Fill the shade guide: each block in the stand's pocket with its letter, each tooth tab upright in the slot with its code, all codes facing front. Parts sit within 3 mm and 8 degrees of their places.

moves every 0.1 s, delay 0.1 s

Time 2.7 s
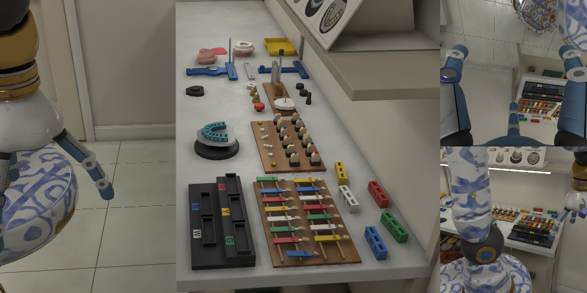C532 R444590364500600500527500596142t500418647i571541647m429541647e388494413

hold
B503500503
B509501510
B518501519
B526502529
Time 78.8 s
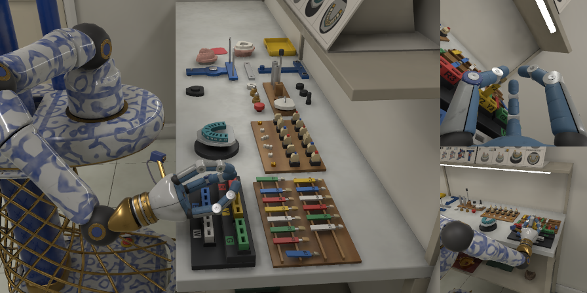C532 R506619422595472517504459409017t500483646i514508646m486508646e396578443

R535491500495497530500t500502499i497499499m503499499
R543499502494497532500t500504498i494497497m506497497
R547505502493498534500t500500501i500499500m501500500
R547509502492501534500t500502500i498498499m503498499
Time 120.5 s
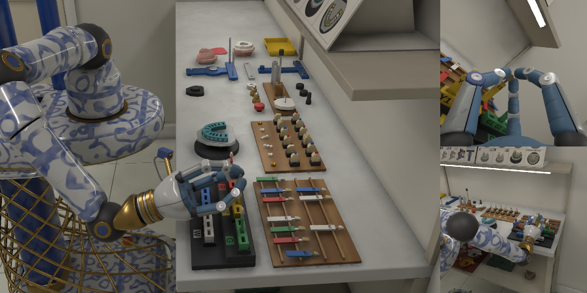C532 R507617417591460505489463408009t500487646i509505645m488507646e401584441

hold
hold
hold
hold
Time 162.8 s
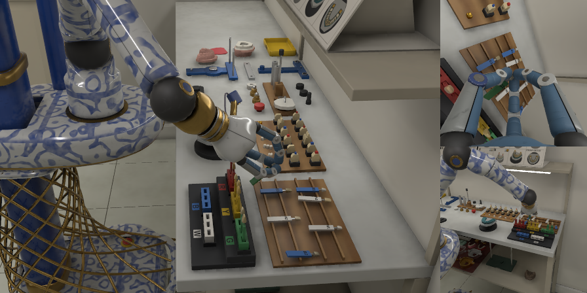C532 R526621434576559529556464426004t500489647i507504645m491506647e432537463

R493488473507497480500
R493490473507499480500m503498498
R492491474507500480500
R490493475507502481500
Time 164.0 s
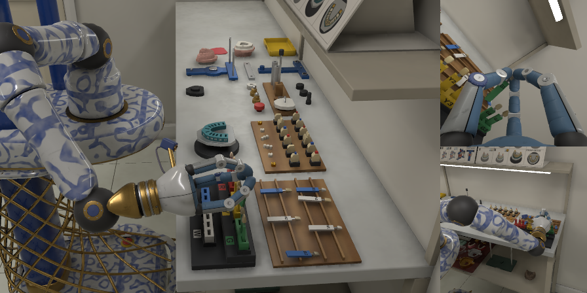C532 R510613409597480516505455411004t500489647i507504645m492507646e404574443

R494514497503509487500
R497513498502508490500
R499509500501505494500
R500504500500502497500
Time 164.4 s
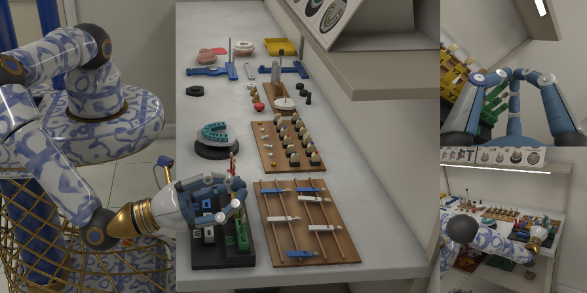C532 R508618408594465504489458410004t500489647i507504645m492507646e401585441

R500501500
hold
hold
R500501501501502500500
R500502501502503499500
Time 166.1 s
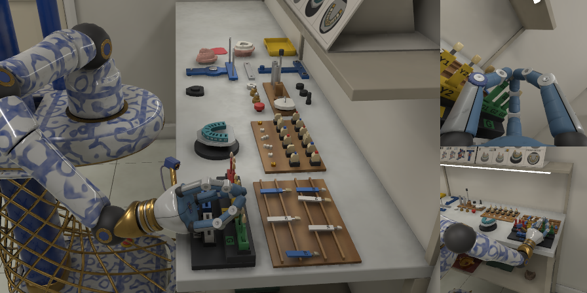C532 R508621408592462489476467409004t500489647i507504645m492507646e397590442

hold
hold
hold
R500504501t500501500m501499500
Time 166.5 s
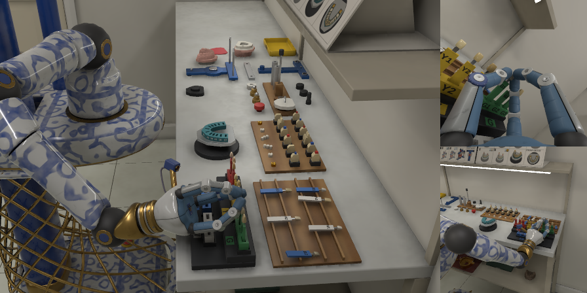C532 R508622408592462489476467409004t500489647i507504645m492507646e397590442

R500508501t500499500m501500500
R500507500i501501500m499500500
R500504500t500498500i502501500m498501500
Rt500498500i503502500
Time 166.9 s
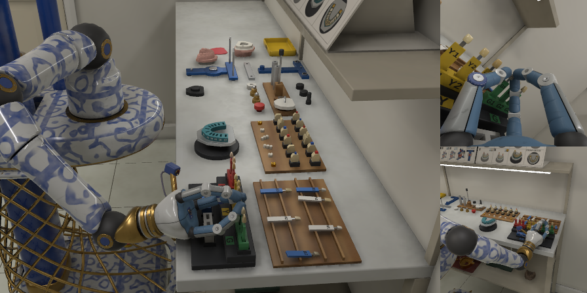C532 R508625409592462489476467409006t500487647i507504645m491507647e397592441

Rt500497500m497501500
Ri502501501
hold
hold
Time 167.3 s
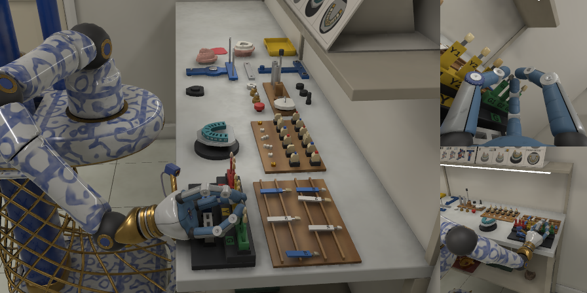C532 R508625409592462489476467409012t500485647i510506645m488508646e397592441

R496500501
R492498501
R492489502499499504500i501501500
R496480502499497510500i502501501m499500500
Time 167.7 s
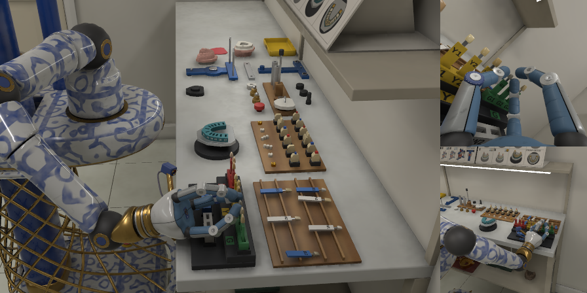C532 R505623409593464490477466409012t500484647i510506646m488508647e395589442

R501475503499494517500i503501501m499499500
R506475504498493524500i502501501
R515479507497492529500
R522486508497492532500i501501500
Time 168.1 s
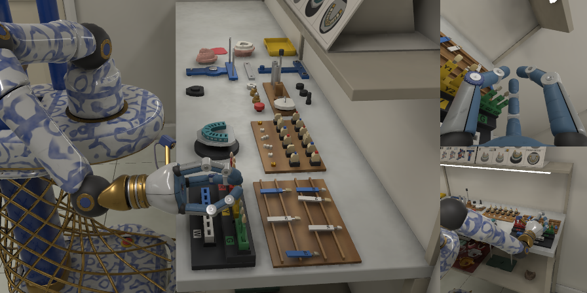C532 R508615411600495500498459409014t500484647i513507647m487508647e399562448

R529494509496493533500
R532503510496495534500
R535512511496497534500
R536518511495499534500
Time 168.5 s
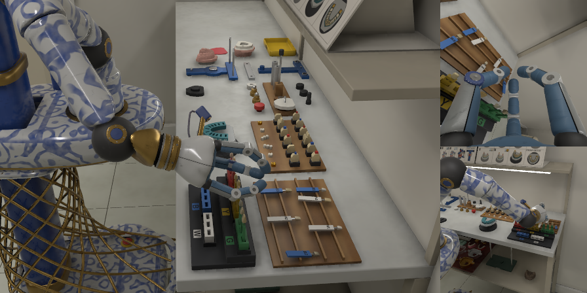C532 R521617416590543507526461412015t500484647i513508646m487508647e421541459

R534526511495502534500
R532531511496503534500
R529532509497504531500
R525531508497504527500
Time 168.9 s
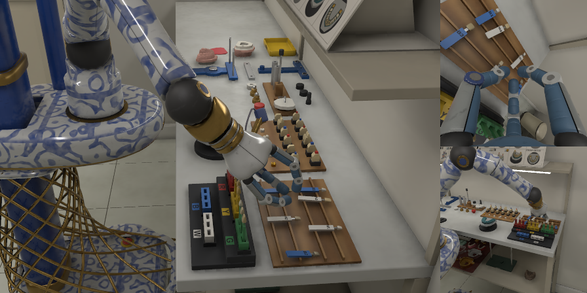C532 R534630420561579503539472412015t500484647i513508646m487508647e449538469

R518526506498504521500
R512519505498503516500
R506511503499502509500
R502505502
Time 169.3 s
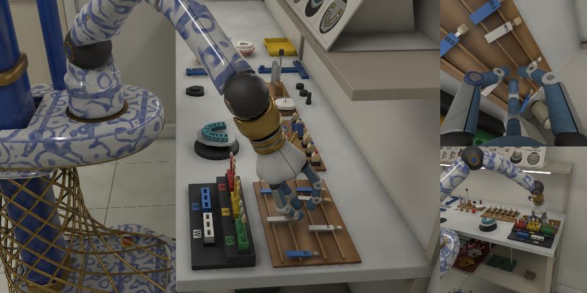C532 R540638422542591499542480411015t500484647i513508646m487508647e465543475

hold
hold
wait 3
R500501500
hold
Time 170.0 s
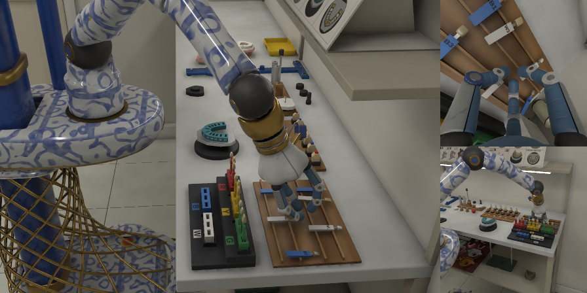C532 R539639422541591498541480411015t500484647i513508646m487508647e465543475

hold
hold
R499502500500500502500
R499505500500500505500
R500506500500500505500
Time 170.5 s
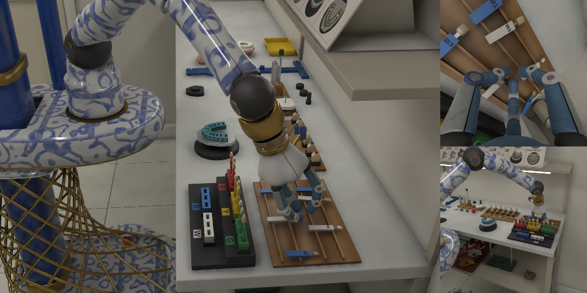C532 R539640422539592498542481411015t500484647i513508646m487508647e466544475

R500506500500500505500
R500506500
R500507501
R499505500
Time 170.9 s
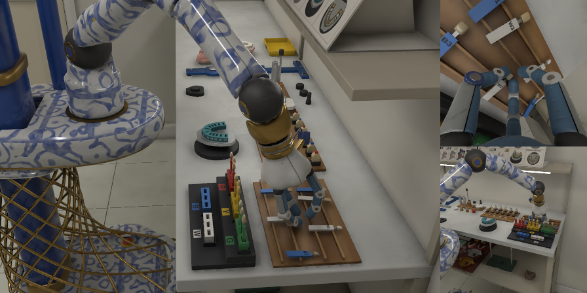C532 R539643422535594499543483411015t500484647i513508646m487508647e469546475

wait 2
Rt500502500i498499500m502499500
Rt500505500i496498500m504498500
hold
Rt500501500i498499499m502498499
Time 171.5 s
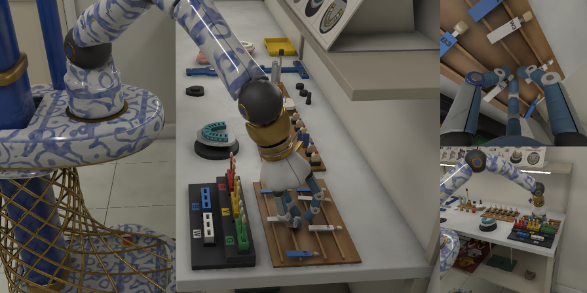C532 R539643422535594499543483411010t500488647i511507647m489507647e469546475

Rt500500499i498499499m503497498
Rt500503499i497498499m505496498
Rt500503499
hold
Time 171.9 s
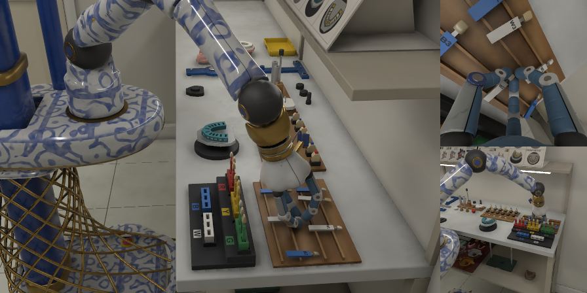C532 R539643422535594499543483411006t500488646i508505646m490507647e469546475

hold
R499494499500499499500
R497486499500497497500
R494480498501495494500
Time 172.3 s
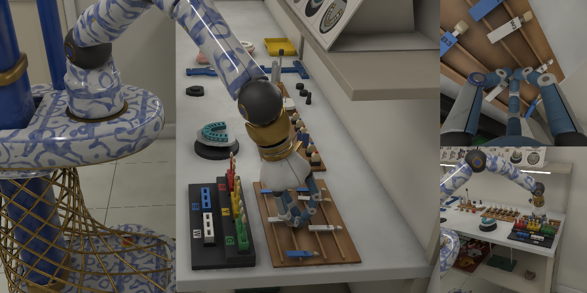C532 R539642422536593499543482412005t500488647i507504645m490507647e467544475

R490478497502493490500m502496498
R488475496503490487500
R486471495504489485500
R485469494505489484500
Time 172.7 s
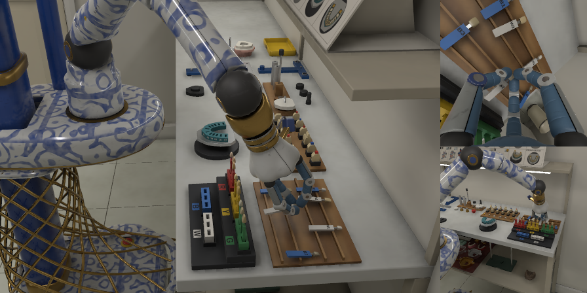C532 R535632421549587506550477417005t500488647i507504645m490507647e455539470

R485469494506489484500
R485471494507490483500
R483473494507492482500
R481476493507493482500
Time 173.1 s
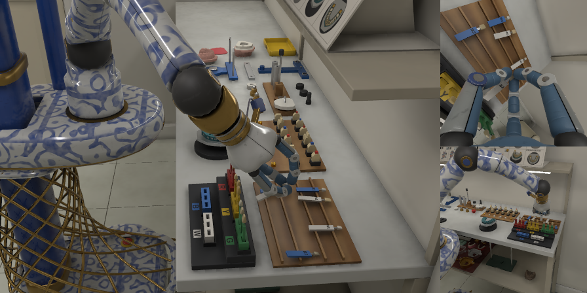C532 R529619419566572520556471422005t500488647i507504645m490507647e441539464

R480480494507494482500
R479485494508495481500
R477489494508497481500
R477493494507499480500
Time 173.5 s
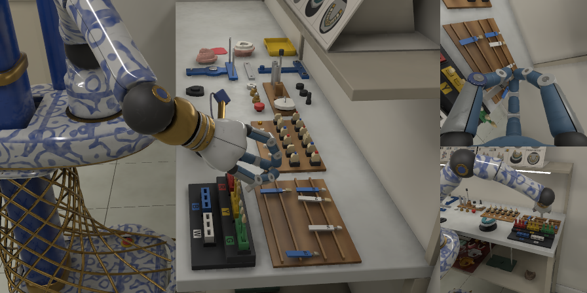C532 R521610416580551532553464423005t500488647i507504645m490507647e430543457

R477496495507500480500
R477500496507502481500
R477505497508503481500
R479508497507504482500
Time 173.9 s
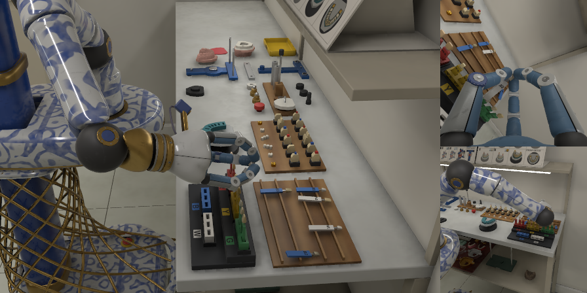C532 R511608415591524533541458419005t500488647i507504645m490507647e418550451

R481511497507506482500
R482514498506508483500
R483516499506509483500
R484518499505509483500
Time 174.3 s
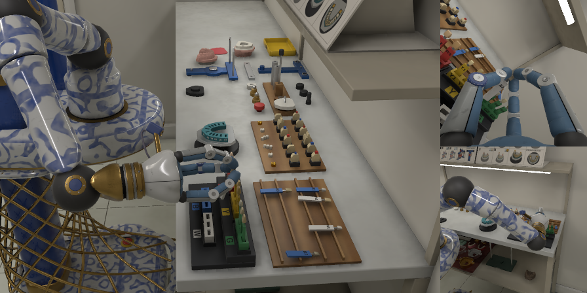C532 R503612413597497525521458412005t500488647i507504645m490506647e407562447

R485519499505510484500
R486518499504511485500
R487516499503510486500
R489512498502508489500
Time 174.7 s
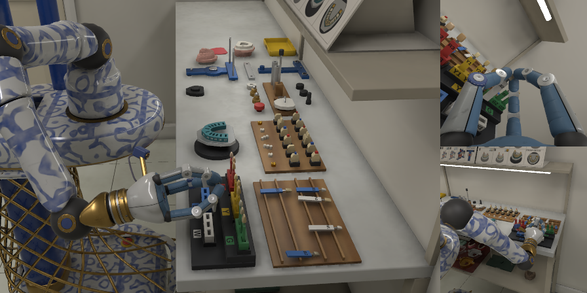C532 R497619412596473509498461408005t500488647i507504645m490506647e398576443

R491509499502506492500
R495505500501504496500
hold
hold
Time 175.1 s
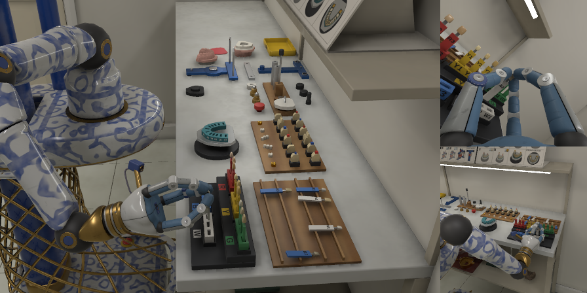C532 R493622411593463501487464408005t500488647i507504645m490506647e395582443

hold
hold
hold
R501499500
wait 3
R499503500499501500500
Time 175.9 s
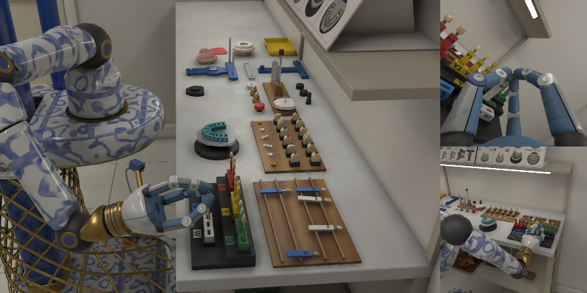C532 R494622411593464501487464408005t500488647i507504645m490506647e396582443

R499507500497502500500
R500507500
R500504500
R500503500
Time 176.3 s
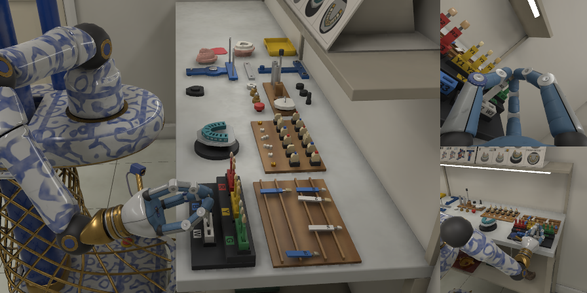C532 R493624411593464501485461409005t500488647i507504645m490506647e396584443

R500503500
hold
R500502501
hold
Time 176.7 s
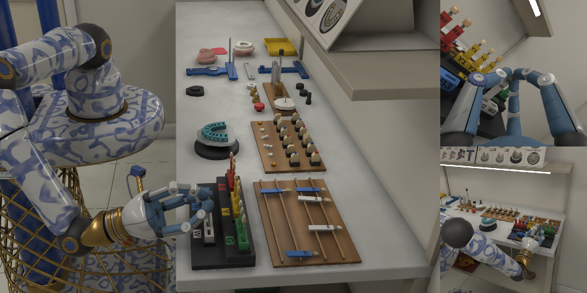C532 R493625411593464501485461409005t500488647i507504645m490506647e396584442

R500501500
hold
hold
R500504500t500502500
R500507500t500501500m501499500
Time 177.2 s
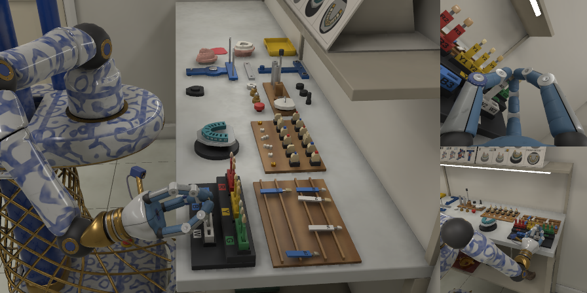C532 R493626411593464501485461409006t500488647i507504645m490506647e396585442

R500507500t500499500m499500500
R500505500t500499499i501501500m499501500
Rt500498499i502501500m498501499
Rt500497500i503502500m498501500
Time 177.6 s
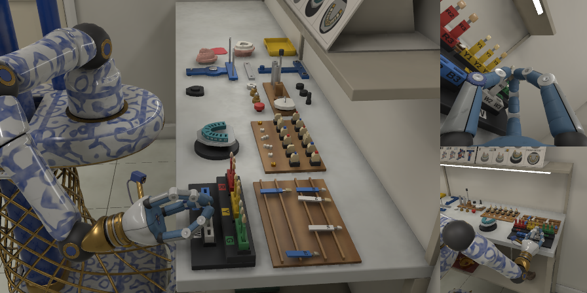C532 R493629411593464501486461409008t500487646i508505645m488507647e396587442

Rt500496500i504502500m496502500
Ri505503501
Rm498501500
R496499500i503502501
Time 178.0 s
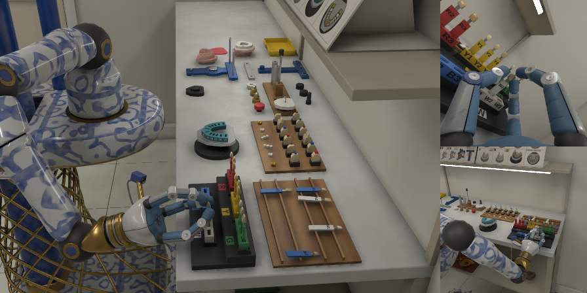C532 R493629411593464501485461409017t500483647i512507646m485509647e396587442

R492498500i502501501
R493489500500499504500e492482505
R500479499499498510500t500502500i500500501m502498499e497465507
R513471500498496517500t500503499i496498498m505497498
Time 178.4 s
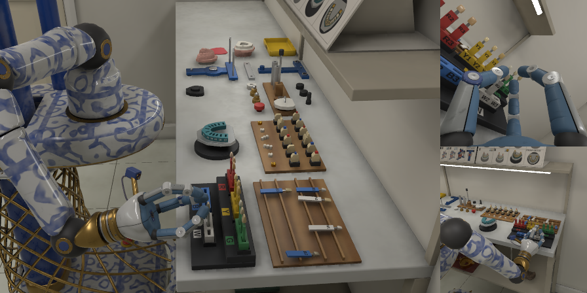C532 R492624411595470502489460409018t500483646i514508647m485509647e394579444

R527469501498495524500t500501500i499499500m502499500
R543473503498495529500
R555480505497495532500
R562492505496496534500m499500500
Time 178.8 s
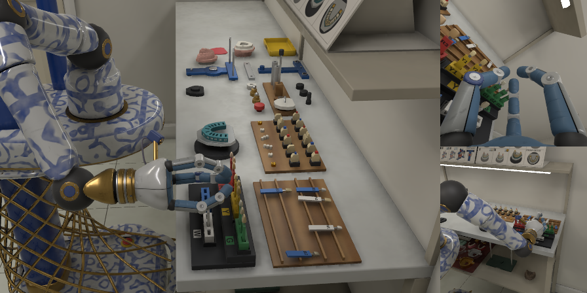C532 R509615413599509510513458410014t500484646i513507647m487508647e409552451

R562504505495498535500
R560515504495501534500
R558522504495503534500
R556528503495505534500
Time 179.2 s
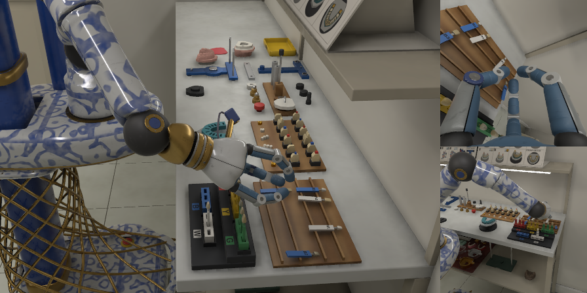C532 R534622415583556510534465413015t500484646i513507647m486508647e438542460

R553530503495506533500
R548530503496507530500
R541528502496507527500
R531523502496506521500
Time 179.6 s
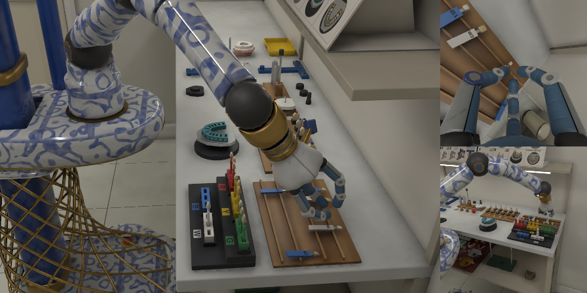C532 R553634415552585501540477411015t500484646i513507647m486508647e469552470

R522518502497505515500
R511510501499503508500
hold
R499502500
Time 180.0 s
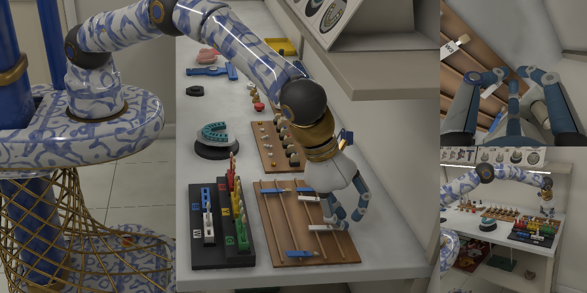C532 R559639416540592498539481410015t500484646i513507647m486508647e479561473

hold
hold
R500500500
R500501500500499501500
R499502500500498503500
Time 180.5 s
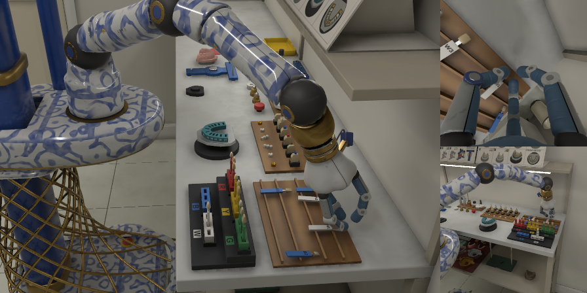C532 R559639416540592498539481410015t500484646i513507647m486508647e479561473

R498503499500497504500
R498504500500496504500
R498505500500496504500
R498504500500496504500
